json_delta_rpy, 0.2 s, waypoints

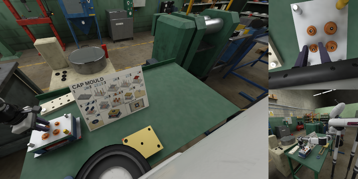R 620 290 113, 2 -20 -98, -100 -9 0, 29. Base. Head -26 47. Camera 242 -35 605, 62 -30 -73, -43 -90 0

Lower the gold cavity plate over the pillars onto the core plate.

{"arm": {"position": {"x": 0.2, "y": 0.0, "z": 25.6}, "grip": 0.62}, "base": {"forward": 0.1, "left": -0.1, "turn_left": 0.0}}
